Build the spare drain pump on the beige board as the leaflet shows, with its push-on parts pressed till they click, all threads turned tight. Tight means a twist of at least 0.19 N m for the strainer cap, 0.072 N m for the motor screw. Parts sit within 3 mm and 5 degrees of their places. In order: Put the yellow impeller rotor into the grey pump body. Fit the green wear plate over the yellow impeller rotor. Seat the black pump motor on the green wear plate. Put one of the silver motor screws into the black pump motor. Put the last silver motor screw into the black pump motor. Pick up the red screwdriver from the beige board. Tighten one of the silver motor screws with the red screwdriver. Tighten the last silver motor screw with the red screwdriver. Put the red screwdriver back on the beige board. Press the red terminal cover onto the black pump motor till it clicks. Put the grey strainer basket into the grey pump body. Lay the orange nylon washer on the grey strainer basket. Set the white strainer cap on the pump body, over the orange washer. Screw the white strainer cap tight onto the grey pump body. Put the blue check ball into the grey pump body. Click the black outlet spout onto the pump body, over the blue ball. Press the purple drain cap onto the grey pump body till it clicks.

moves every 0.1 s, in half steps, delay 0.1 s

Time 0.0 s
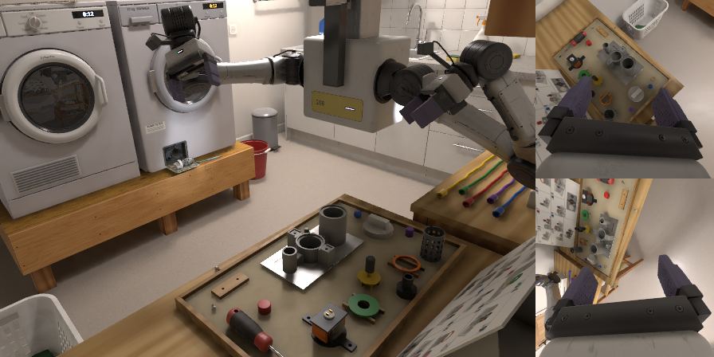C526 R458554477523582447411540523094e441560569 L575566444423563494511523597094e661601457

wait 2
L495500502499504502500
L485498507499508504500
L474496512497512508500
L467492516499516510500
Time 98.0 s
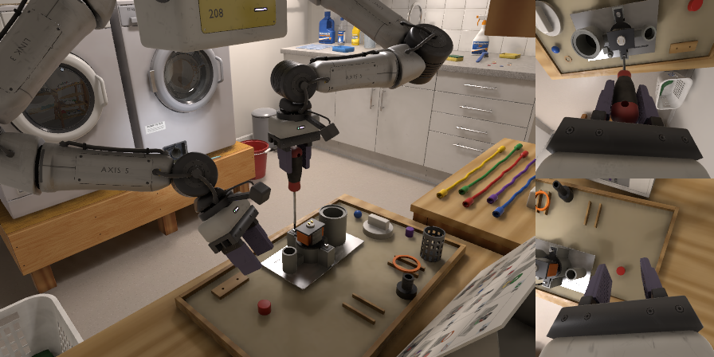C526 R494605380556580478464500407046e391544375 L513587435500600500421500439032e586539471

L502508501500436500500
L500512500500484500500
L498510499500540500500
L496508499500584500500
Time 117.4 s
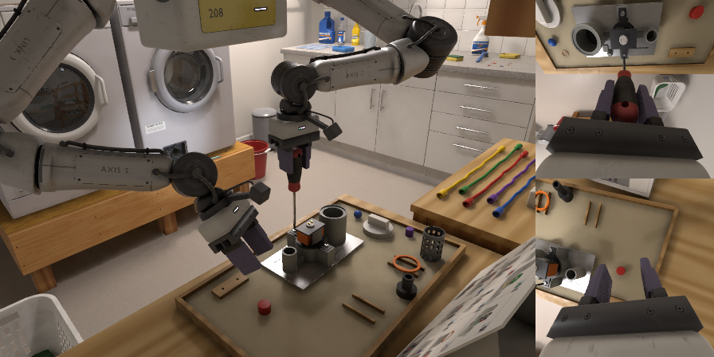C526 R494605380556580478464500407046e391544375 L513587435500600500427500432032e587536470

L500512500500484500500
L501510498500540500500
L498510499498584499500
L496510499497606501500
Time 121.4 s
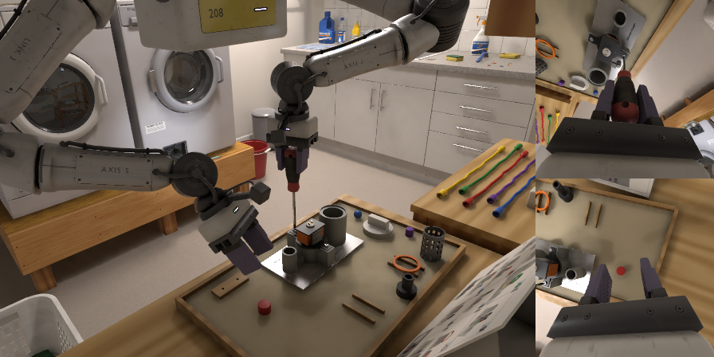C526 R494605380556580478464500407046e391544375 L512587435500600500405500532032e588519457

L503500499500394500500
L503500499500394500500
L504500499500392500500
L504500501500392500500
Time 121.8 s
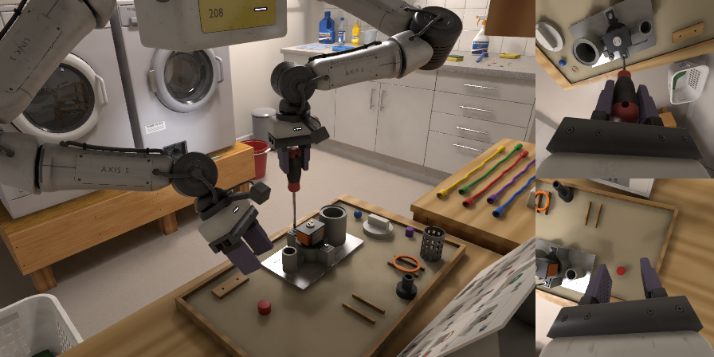C526 R494605380556580478464500407046e391544375 L513587435500600500410500456032e588530465

L504502501500400500500
L500508500500436500500
L500512500500478500500
L500508500500520500500
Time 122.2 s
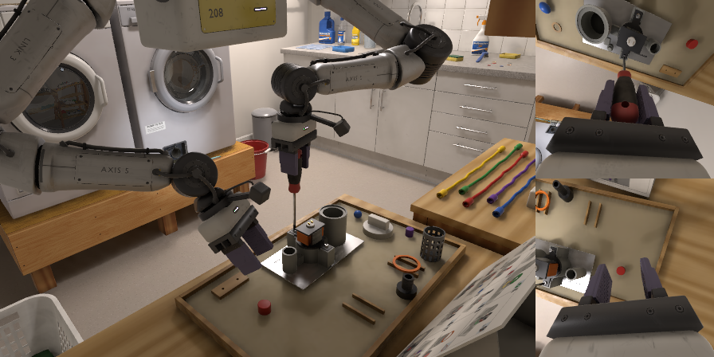C526 R494605380556580478464500407046e391544375 L513588435500600500441500419032e587537470

L499506502502542501500
L499506502502534501500
hold
hold
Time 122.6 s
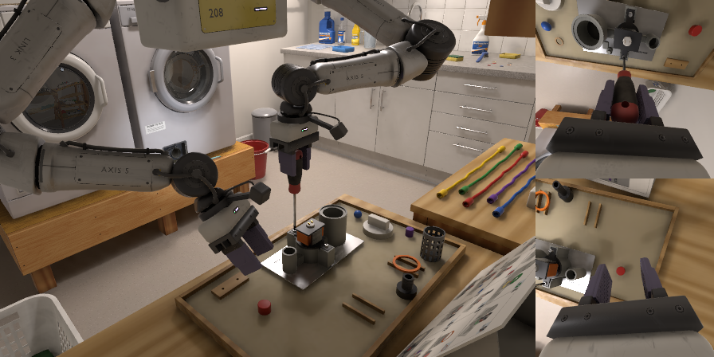C526 R494605380556580478464500407046e392544375 L513588435500600500426500433032e588534468

L497506501501532498500
L497506501501562498500
L497506501502576501500e502472477
L497506503500576500500
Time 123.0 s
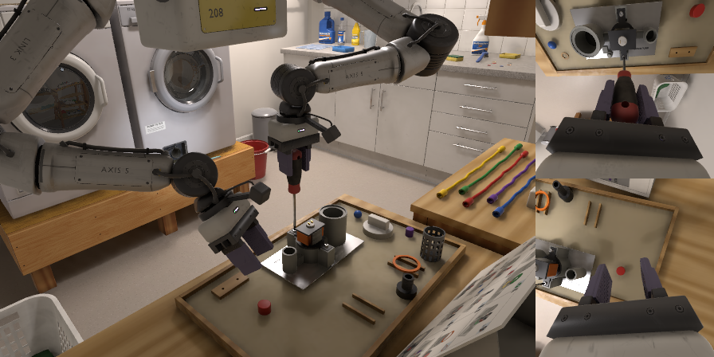C526 R494605380556580478464500407046e392544375 L513588435500600500411500455032e588531465

L497506503500576500500
L497506503502574501500
L499506502502558501500
L499506504500540500500
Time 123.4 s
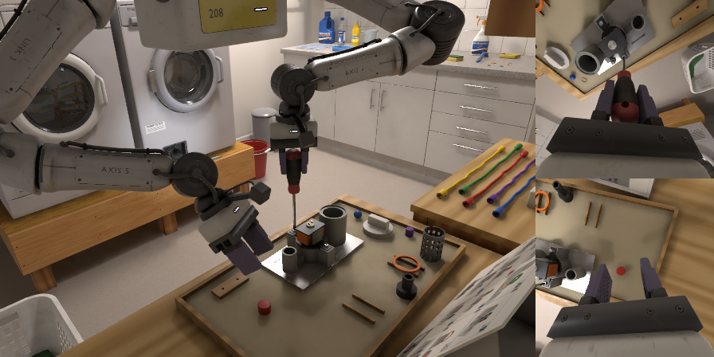C526 R494605380556580478464500407046e391544375 L512588435500600500400500509032e588523460

L499506504500528500500
L499506502500526500500
L499506502502526501500
L499506502502530501500
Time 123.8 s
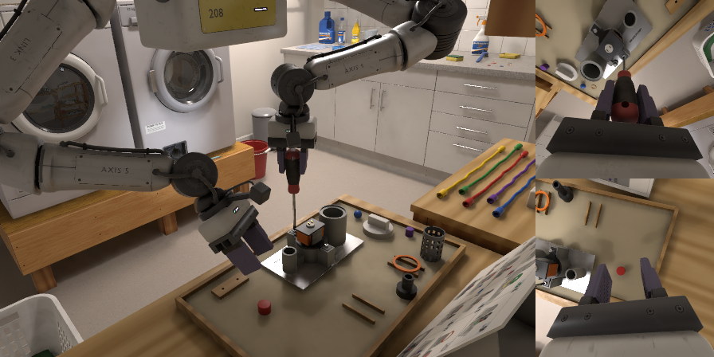C526 R494605380556580478464500407046e391544375 L512588435500600500404500528032e588520458

L499506504501548498500
L499506504500560500500
L499506504500544500500
hold
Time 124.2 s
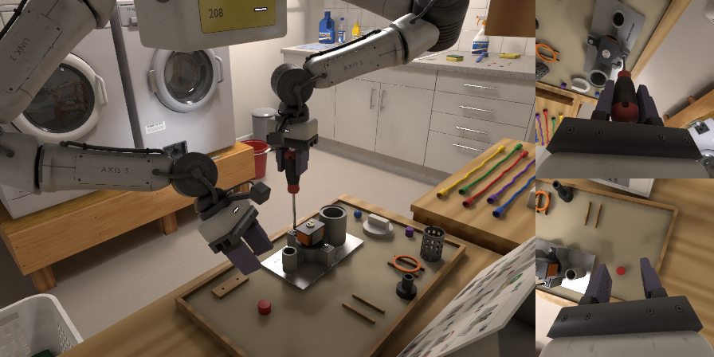C526 R494605380556580478464500407046e391544375 L512588435500600500418500557032e587516455

L499506502501506498500
hold
L502506501502502501500
hold
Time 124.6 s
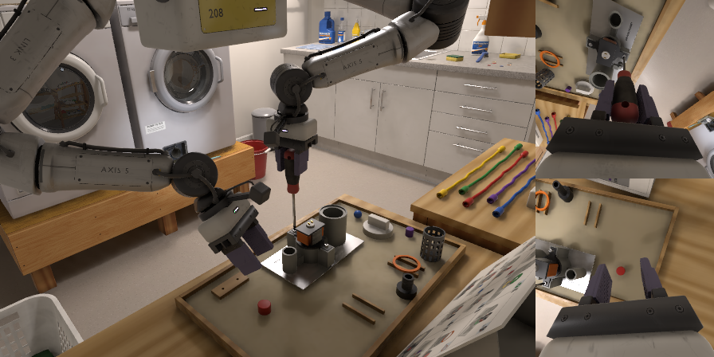C526 R494605380556580478464500407046e391544375 L512588435500600500419500559032e587515454

hold
L499500502
L501494503500494500500
L502492501500458500500
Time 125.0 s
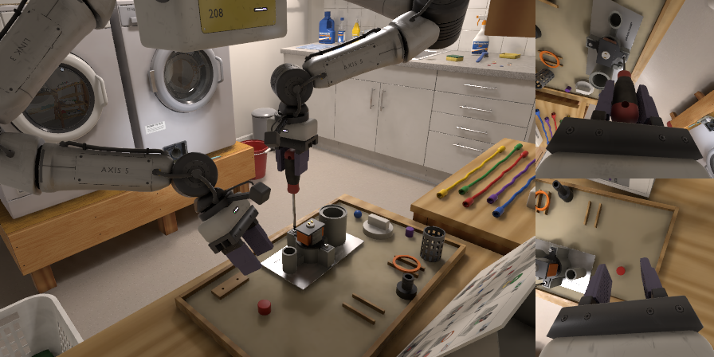C526 R494605380556580478464500407046e391544375 L512588435500600500418500557032e587515454

L503494499500416500500
L503500499500396500500
L503502499500392500500
L503500499500392500500
